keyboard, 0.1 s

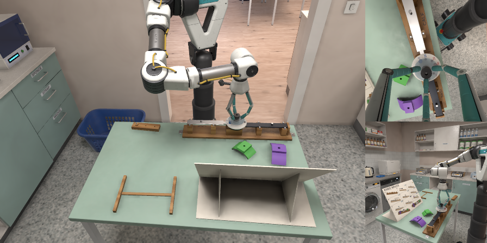R 208 762 934, 0 100 0, 78 0 63, 35, tips 0 -23 199, 21 13 199, -20 12 199. Base. Camera 877, -4 64 77, 100 7 0

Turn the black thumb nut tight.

> q12 z2
